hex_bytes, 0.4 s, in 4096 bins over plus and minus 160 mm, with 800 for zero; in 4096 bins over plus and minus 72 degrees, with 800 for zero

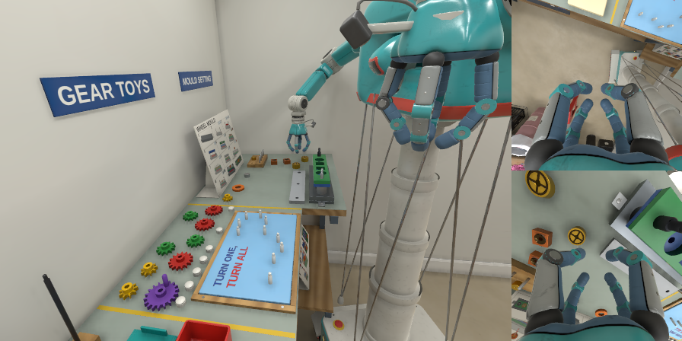R 180 363 1136, 1 100 0, -33 0 -94, 43, tips 0 -30 123, 26 0 122, 0 26 122, -25 0 122. L 179 78 265, -1 100 0, -76 0 65, 21, tips 0 18 123, 18 0 123, 0 -17 123, -17 0 123. Base. Camera 477, -3 37 93, 100 7 0

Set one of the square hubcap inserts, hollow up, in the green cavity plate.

5944F09597FC7FD637A458007ED80283380080D8008408107C2800810800800800800800800D41800800800800800800800800800800800800800800800
